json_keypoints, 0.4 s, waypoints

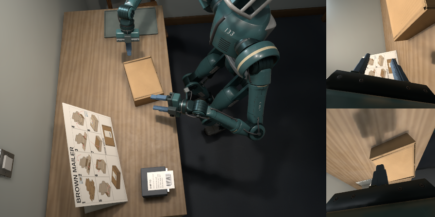R 546 -129 997, 15 37 -92, -97 26 -6, 0. L 517 195 1021, 82 -54 -21, -1 35 -94, 59. Base. Camera 647 688 2083, -13 -39 -91, -94 33 0
{"right": {"points": [527.8, -173.4, 1106.6, 555.9, -131.3, 997.4, 536.6, -126.2, 996.2]}, "left": {"points": [419.6, 259.6, 1046.3, 517.2, 208.5, 984.4, 517.7, 180.8, 1058.6]}, "base": [0.0, 0.0, 0.000]}

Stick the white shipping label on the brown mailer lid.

{"right": {"points": [527.9, -173.3, 1106.7, 556.8, -131.5, 997.4, 535.8, -125.9, 996.2]}, "left": {"points": [430.6, 391.7, 1050.9, 530.5, 348.7, 986.5, 546.7, 343.3, 1063.8]}, "base": [-0.1, 0.0, 0.000]}
